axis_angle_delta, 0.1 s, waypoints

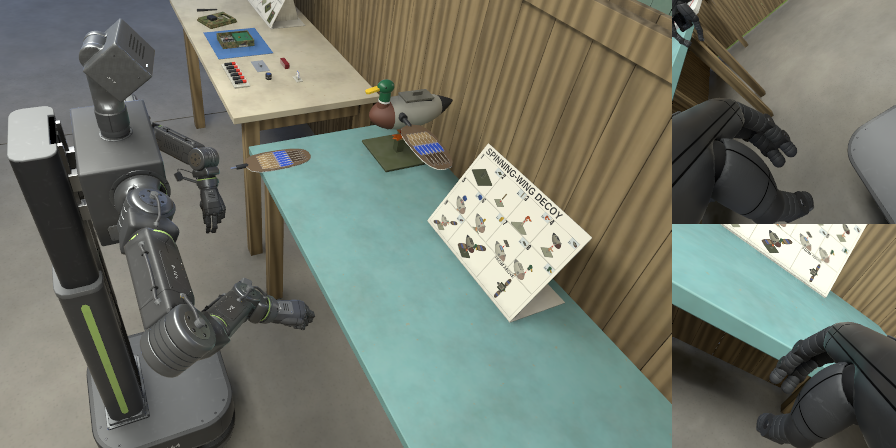R 364 -329 819, 27 9 -96, 95 -20 25, 26, tips 13 20 105, 20 58 105, 6 58 106, -9 34 55, -18 33 49. L 244 124 785, -11 -1 -99, -7 100 0, 30, tips 13 -18 105, 20 -61 105, 5 -61 105, -8 -34 55, -18 -33 50. Base. Camera 57 -1074 1888, 34 66 -67, 92 -40 8

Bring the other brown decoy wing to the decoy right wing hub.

right position: 0.0 0.0 2.9; gripper: 2.6; thumb: 0.0 0.0 0.0; index: 0.0 0.0 0.0; middle: 0.0 0.0 0.0; ring: 0.0 0.0 0.0; little: 0.0 0.0 -0.1
left position: 0.0 0.0 2.8; rotation: -0.11 -0.28 0.95 0.4; gripper: 3.1; thumb: 0.0 0.0 -0.1; index: 0.1 0.0 0.0; middle: 0.0 0.0 0.0; ring: 0.0 0.0 -0.1; little: 0.0 0.0 0.0
base: 0.0 0.0 0.0
